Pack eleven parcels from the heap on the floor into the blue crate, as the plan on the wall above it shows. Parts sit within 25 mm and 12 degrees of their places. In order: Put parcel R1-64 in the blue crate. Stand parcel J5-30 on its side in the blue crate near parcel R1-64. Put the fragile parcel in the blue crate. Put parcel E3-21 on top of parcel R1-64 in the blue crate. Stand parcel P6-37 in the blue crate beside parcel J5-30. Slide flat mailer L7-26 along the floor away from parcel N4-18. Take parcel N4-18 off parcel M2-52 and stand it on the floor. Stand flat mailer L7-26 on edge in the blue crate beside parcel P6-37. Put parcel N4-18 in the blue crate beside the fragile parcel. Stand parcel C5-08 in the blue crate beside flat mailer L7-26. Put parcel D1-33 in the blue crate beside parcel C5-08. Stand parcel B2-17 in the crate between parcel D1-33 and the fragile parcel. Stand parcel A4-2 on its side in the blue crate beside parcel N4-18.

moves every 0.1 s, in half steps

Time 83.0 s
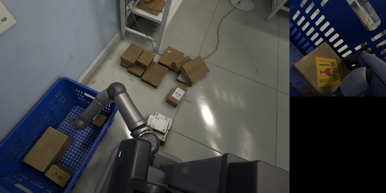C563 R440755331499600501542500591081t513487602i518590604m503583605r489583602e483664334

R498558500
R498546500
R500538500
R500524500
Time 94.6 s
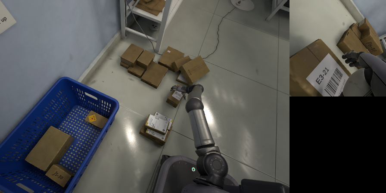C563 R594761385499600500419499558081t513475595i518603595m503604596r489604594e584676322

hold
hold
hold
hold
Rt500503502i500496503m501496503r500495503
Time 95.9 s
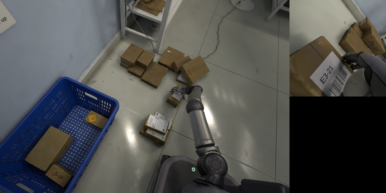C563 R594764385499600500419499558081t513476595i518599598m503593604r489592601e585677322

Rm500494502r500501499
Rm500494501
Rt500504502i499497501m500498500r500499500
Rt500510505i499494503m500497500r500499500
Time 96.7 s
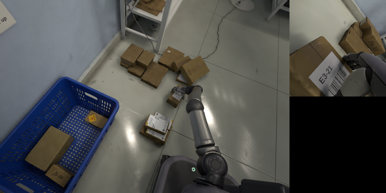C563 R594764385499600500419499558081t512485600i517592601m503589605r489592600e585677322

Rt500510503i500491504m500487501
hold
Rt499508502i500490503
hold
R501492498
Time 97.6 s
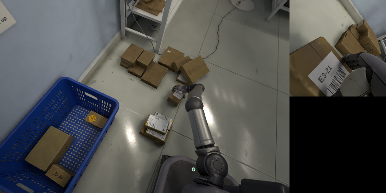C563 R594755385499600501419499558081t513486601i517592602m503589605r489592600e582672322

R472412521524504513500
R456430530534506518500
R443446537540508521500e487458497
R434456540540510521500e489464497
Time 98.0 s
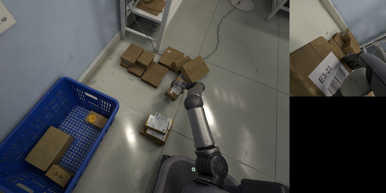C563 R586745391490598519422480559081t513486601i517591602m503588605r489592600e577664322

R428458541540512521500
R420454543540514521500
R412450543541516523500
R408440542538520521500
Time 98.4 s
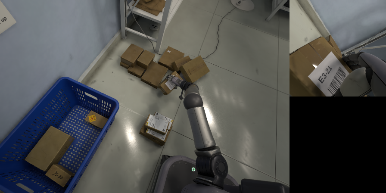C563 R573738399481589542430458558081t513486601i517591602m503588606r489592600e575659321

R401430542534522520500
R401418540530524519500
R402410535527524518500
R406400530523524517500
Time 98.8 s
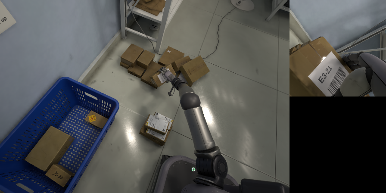C563 R557725406479578559443441558081t513486601i517591602m503588606r489592600e568652318

R411394523517524516500
R418386517512524514500
R425380513507522513500
R434374507505520511500
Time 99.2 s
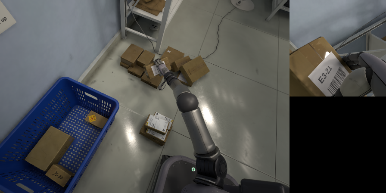C563 R543707409481572566456433560081t513486601i517591602m503588606r489592600e561643313

R442374500501518512500
R452382498501516510500
R466402494500512508500
R476430494500508506500
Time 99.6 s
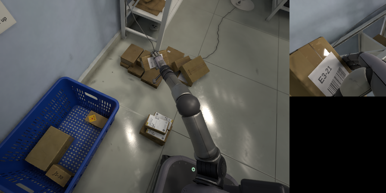C563 R536689409483572568465431564081t513485601i517591602m503588606r489592600e556632305

R488458495
hold
hold
hold
Ri500490503m501486501
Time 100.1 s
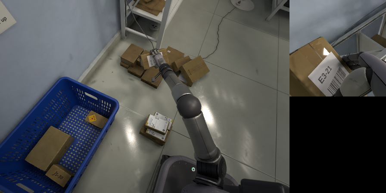C563 R535686409483572568467431564081t513485601i517591602m503588606r489592600e556630303

hold
hold
R500494500
hold
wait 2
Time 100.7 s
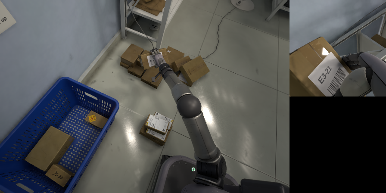C563 R535686409483572568467431564081t513485601i518590602m504587606r489592600e556630303

B502500503
B507502513
B514505528
B521508542
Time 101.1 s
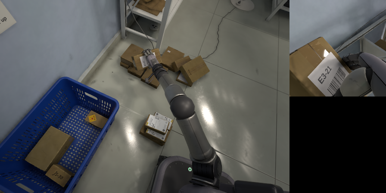C563 R519686405478571567463431562081t513485601i518590603m504587606r489592600e549630302

B527510554
B531511563
B534512568
R500496498 B535513571
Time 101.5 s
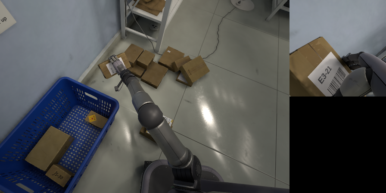C563 R467686388466572561452431554081t513485601i518590603m504587606r489592600e519630293

B535514571
B533513568
B530511562
B526509552
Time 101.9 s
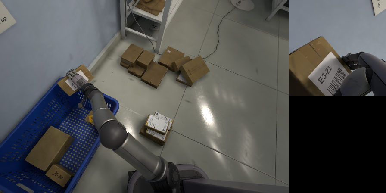C563 R418686359455572553442431543081t513485601i518590603m504587606r489592600e487630276

B520507540
Rt499508502i500490503m499487500 B513505527
B506502512
hold
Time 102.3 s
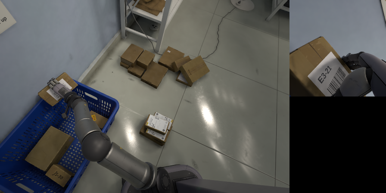C563 R403686347451572550439431539081t514485601i518590603m503587606r489592600e475630267

hold
hold
hold
R485500483495500495500
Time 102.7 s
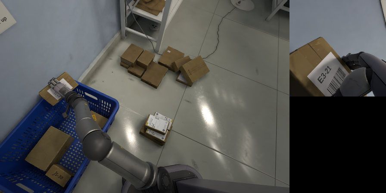C563 R403686348451572550439431539081t514485601i518590603m503587606r489592600e475630267

R469508467487498491500
R446516442480496485500t497508502m501488501
R435526422472496478500
R428528405469494475500
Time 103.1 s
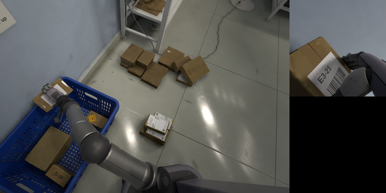C563 R395690338458581540432443546081t514485601i518590603m504587606r489592600e474630265

R430528394468492471500
R436524386470490471500
R441522383472488472500
R447522379474486471500
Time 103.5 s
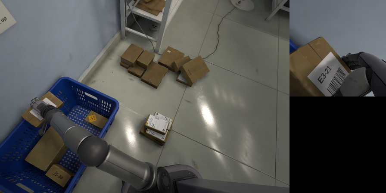C563 R385696319471593523422463550081t514485601i518590603m504587606r489592600e473630263

R451526378475486473500
R454530377477486473500
R458534376479484474500
R461534378479484474500
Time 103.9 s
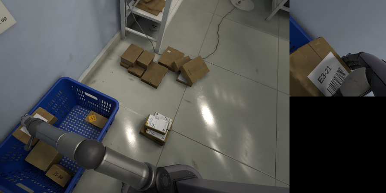C563 R378702299484598509414482547081t513485601i518590603m504587606r489592600e470633261

R467534385480484476500
R473528404482486480500
R483522424488488485500
R490512451
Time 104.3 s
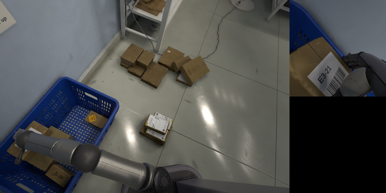C563 R374708284496600499409496542081t513485601i518590603m504588606r489592600e466639259

hold
R498498490498498499500
hold
hold
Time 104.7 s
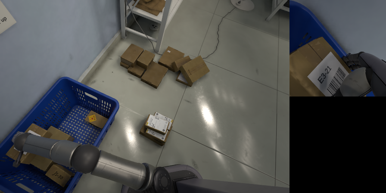C563 R373708282497600498409498540081t513485601i518590603m504588606r489592600e465640258

hold
R502518500500502502500
R504542499500504502500
R504570499500504500500
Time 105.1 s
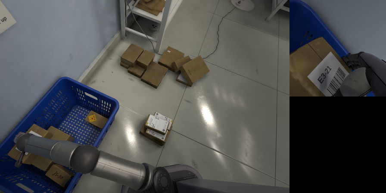C563 R373713281496600498409498541081t513485601i518590603m504588606r489592600e465641258

R504582499
R502588500
R500586500
R500576500
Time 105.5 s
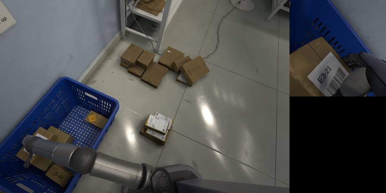C563 R374727281497600497409498542081t513485601i518590603m504588606r489592600e462649258

R500560500
R502548500
R502536500
R500524500
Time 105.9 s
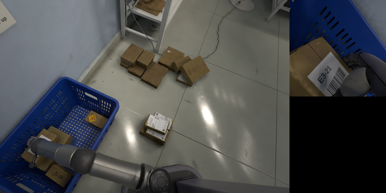C563 R374736281497600498409498542081t513485601i518590603m504588606r489592600e460656257

hold
R500500500
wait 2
R502496500t498504501i500495501m500494500
Rt501500500i500500501m500499500
Rt500498499i500501499m500501499r500502499
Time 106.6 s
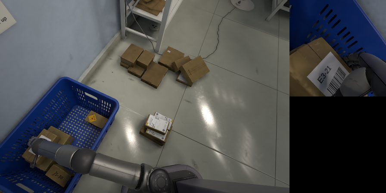C563 R374737282497600498409498542081t514484600i518594602m504589606r489592600e460657257

Rt499497499i500501499m500502499r500503498
Rt502496498i500502498m500503498r500505497
Rt502494496i500508495m500508495r500508495
R500498500t501492494i499510494m500511493r500508495
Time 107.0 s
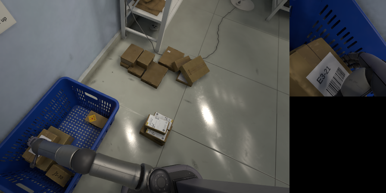C563 R374737281496600498409498542081t515478597i518598598m504595602r489599596e460657257

Rt498494495i499507496m500511493r500506496
Rt497498498r500504498
hold
R502486500
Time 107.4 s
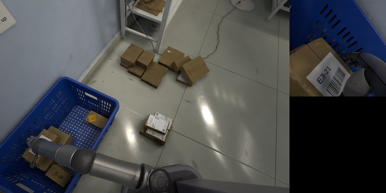C563 R374737281497600498409498542081t513475594i518603596m504604597r489604593e460657257

R502466500t500501501
R502442500
R502424500
R505408503
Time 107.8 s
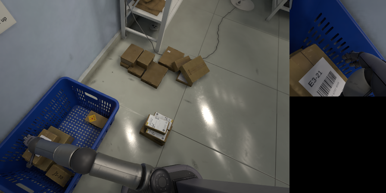C563 R374728282496600498409498542081t513475595i518603596m504604596r489604593e461652257

R506392507500502498500
R514386523499502496500
R527392549498504492500
R540410576497506488500
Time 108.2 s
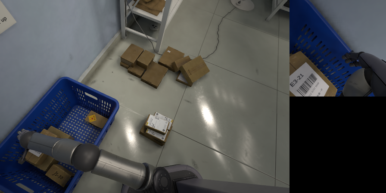C563 R376711286499600497410500544081t513475595i518603596m504604596r489604593e465641259

R553430594496508484500
R561446600494506483500
R564456599494506483500
R560462590493504487500
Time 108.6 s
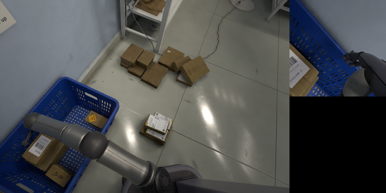C563 R386702302508599494412510547081t513475595i518603596m504604596r489604593e471638268

R552472574493504489500
R538480552
hold
R509492512500500498500
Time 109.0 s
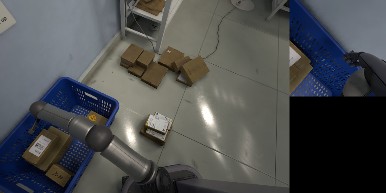C563 R392699310511599491413514548081t513475595i518603596m504604596r489604593e475637274

hold
hold
hold
hold
B495499500
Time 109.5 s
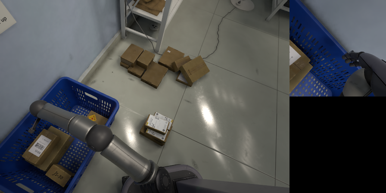C563 R392699311512599491413515548081t513475595i518603596m504604596r489604593e475638275

B486498500
B475496500
B466495500
B458493500
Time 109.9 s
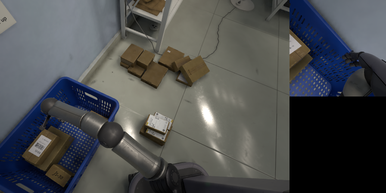C563 R404699314512599491413515548081t513475595i518603596m504604596r489604593e484638277

B451492501
B444491501
B439491500
B436490500
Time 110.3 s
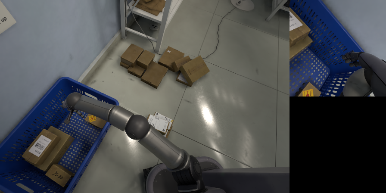C563 R428699322512599491413515547081t513475595i518603596m504604596r489604593e507638285

B435489500
B434489500
B435490500
B437490501
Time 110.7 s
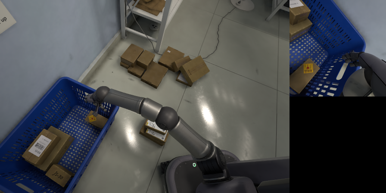C563 R456699331512599491413515547081t513475595i518603596m504604596r489604593e535638294

B441491501
B447492500
B454493500
B462493500
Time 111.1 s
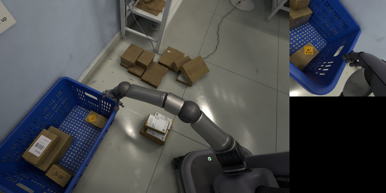C563 R478699338512599491413515547081t513475595i518603596m504604596r489604593e558638301

B470495500
B479497500
B489498500
R500500498 B496497500
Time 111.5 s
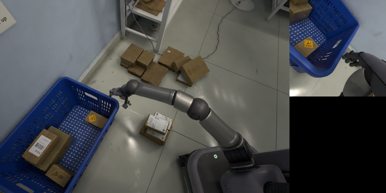C563 R485699340512599491413515547081t513475595i518603596m504604596r489604593e568638304

B496491500
B491481500
B485470500
B480460501
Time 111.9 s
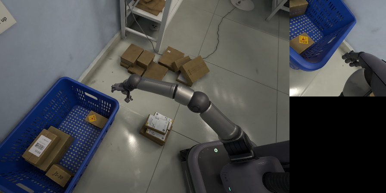C563 R488699350512599491413515547081t513475595i518603596m504604596r489604593e570638312

B476453501
B474448500
B472445500
B471443501
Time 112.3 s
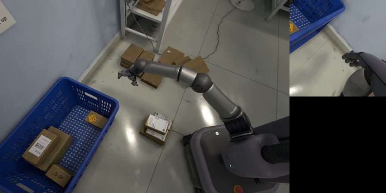C563 R496699375512599491413515547081t513475595i518603596m504604596r489604593e578638336

B471443501
B473444500
B475448500
B477454500
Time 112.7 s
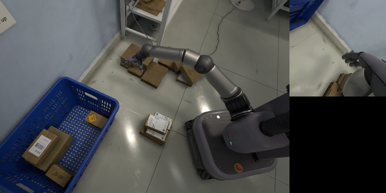C563 R504699400512599491413515547081t513475595i518603596m504604596r489604593e586638362

B480462500
B485470500
B490480500
B495490500
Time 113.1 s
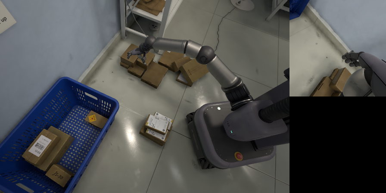C563 R508699413512599491413515547081t513475595i518603596m504604596r489604593e591637377

B501493500
B508486500
B514473500
B520461500
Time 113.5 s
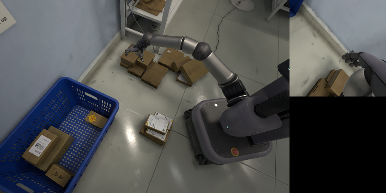C563 R503699420512599491413515547081t513475595i518603596m504604596r489604593e587638383

B523453500
B525450500
B524452500
B520459500
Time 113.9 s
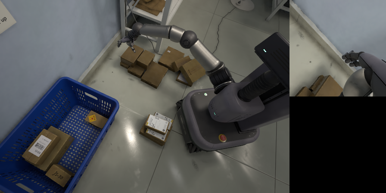C563 R489700440512599491413515547081t513475595i518603596m504604596r489604593e573638402

B515470500
B509484500
hold
hold
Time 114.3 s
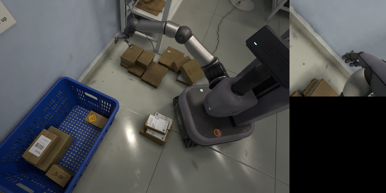C563 R485699445512599491413515547081t513475595i518603596m504604596r489604593e567637410

hold
hold
hold
hold
R515512511499500496500t500503502i500496503m500496503r500496503
